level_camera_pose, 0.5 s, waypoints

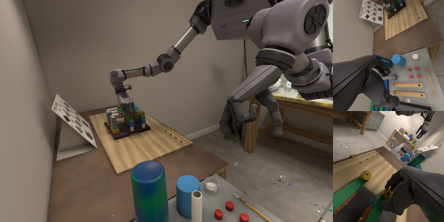R -242 326 925, -2 100 0, 63 1 -78, 31, tips 15 23 124, 22 70 125, 5 70 125, -11 40 66, -27 38 60. L 184 168 314, 17 92 -34, 87 -30 -40, 65, tips 15 -7 125, 24 -86 125, 5 -87 125, -11 -40 66, -27 -37 60. Base. Camera 466, -2 32 95, 100 5 0
R439581481498600500563501422031t500500500i500500500m500500500r500500500l500500500 L546542329517592466587470460065t500500500i500500500m500500500r500500500l500500500 B500500500

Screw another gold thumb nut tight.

R440581481500600500577501436008t501517496i499489498m500489497r500500498l500500498 L546542328516593466587470460065m500499500r500500499
